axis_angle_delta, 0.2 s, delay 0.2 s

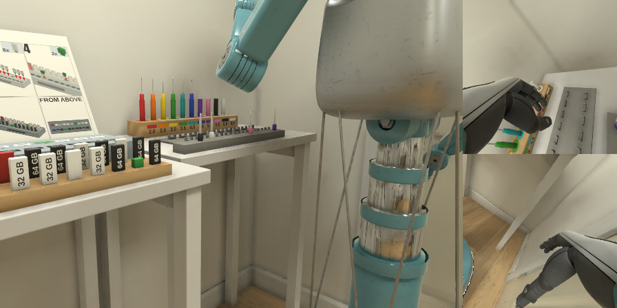R 151 -290 570, 1 0 -100, 100 1 1, 96, tips 15 -12 123, 21 106 124, 4 106 125. L 487 83 962, 1 -1 -100, -90 43 -1, 22, tips 15 -28 124, 24 -65 126, 6 -65 125. Base. Camera -417 802 962, 78 -59 -19, -60 -80 2

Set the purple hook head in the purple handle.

right position: 0.0 0.0 0.0; thumb: 0.0 0.0 0.0; index: 0.0 0.0 0.0
left position: -7.3 -4.7 -3.5; rotation: 0.07 0.19 -0.98 4.0; gripper: 2.2; thumb: 0.0 0.0 0.0; index: 0.0 0.1 0.0; middle: 0.0 0.0 0.0
base: 0.0 0.0 0.0
